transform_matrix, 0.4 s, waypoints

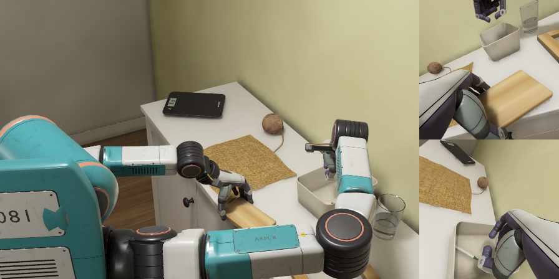R 457 -636 126, 0 0 -100, 99 -14 0, 3, tips 17 31 104, 18 64 105, 6 36 86, -9 31 78, -18 32 69. L 440 -392 35, -17 -15 -97, -59 81 -2, 78, tips 15 0 123, 21 -93 122, 4 -93 124, -12 -92 120, -27 -85 106. Camera -577 -269 953, 83 -4 -56, -6 -100 -1
right matrix: 0.140 0.990 0.003 0.457 0.990 -0.140 0.000 -0.636 0.001 0.003 -1.000 0.126; gripper: 0.003; thumb: 0.017 0.031 0.104; index: 0.018 0.064 0.105; middle: 0.006 0.036 0.086; ring: -0.009 0.031 0.078; little: -0.018 0.032 0.069
left matrix: -0.789 -0.590 -0.171 0.440 -0.572 0.807 -0.147 -0.392 0.225 -0.018 -0.974 0.035; gripper: 0.078; thumb: 0.015 0.000 0.123; index: 0.021 -0.093 0.122; middle: 0.004 -0.093 0.124; ring: -0.012 -0.092 0.120; little: -0.027 -0.085 0.106

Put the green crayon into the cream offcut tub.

right matrix: 0.139 0.990 0.003 0.438 0.990 -0.139 0.002 -0.634 0.002 0.002 -1.000 0.170; gripper: 0.004; thumb: 0.017 0.032 0.104; middle: 0.006 0.036 0.087; ring: -0.009 0.031 0.077; little: -0.018 0.033 0.071
left matrix: -0.789 -0.590 -0.170 0.440 -0.572 0.807 -0.148 -0.392 0.225 -0.019 -0.974 0.017; gripper: 0.063; thumb: 0.018 -0.044 0.115; index: 0.020 -0.063 0.122; middle: 0.004 -0.082 0.124; ring: -0.012 -0.087 0.120; little: -0.027 -0.084 0.106
